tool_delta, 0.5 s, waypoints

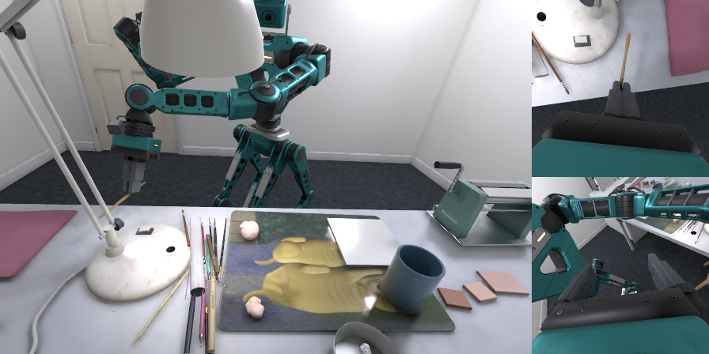R -262 90 829, 86 42 -29, -42 26 -87, 94. L -297 327 488, -9 90 -43, -98 1 22, 5. Camera 394, 4 49 87, 100 -8 0

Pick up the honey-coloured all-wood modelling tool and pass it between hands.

R500500500 L479509545499500500501
